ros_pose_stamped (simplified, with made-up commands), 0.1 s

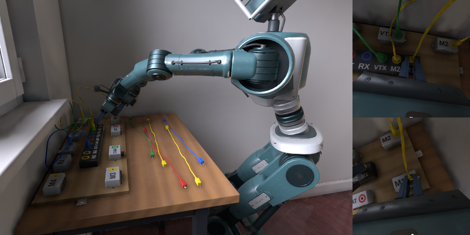R 723 18 816, 56 27 -79, 43 -90 -1, 11. L 718 181 817, 55 31 -77, 49 -87 -1, 11. Base. Camera 23 972 1155, 35 -89 -30, -93 -37 0
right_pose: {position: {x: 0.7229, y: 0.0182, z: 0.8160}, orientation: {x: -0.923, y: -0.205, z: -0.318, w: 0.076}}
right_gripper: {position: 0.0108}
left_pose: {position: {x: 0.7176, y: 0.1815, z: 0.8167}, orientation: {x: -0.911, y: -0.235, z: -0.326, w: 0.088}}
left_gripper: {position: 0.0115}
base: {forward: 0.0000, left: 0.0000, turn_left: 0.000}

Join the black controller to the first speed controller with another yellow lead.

right_pose: {position: {x: 0.7238, y: 0.0184, z: 0.8150}, orientation: {x: -0.922, y: -0.205, z: -0.318, w: 0.076}}
right_gripper: {position: 0.0216}
left_pose: {position: {x: 0.7185, y: 0.1817, z: 0.8157}, orientation: {x: -0.912, y: -0.236, z: -0.325, w: 0.088}}
left_gripper: {position: 0.0209}
base: {forward: -0.0001, left: -0.0001, turn_left: 0.000}
